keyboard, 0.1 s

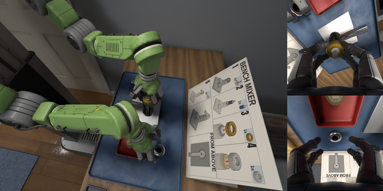R 15 555 111, 33 94 -6, 18 0 98, 69, tips 18 -43 147, 18 42 147, -18 42 146, -18 -42 146. L 1 495 288, 0 100 0, -77 0 64, 27, tips 19 22 146, 18 -21 146, -18 -22 146, -18 22 146. Base. Camera 1463, -3 85 52, 100 4 0

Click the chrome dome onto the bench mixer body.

L> e11 x15
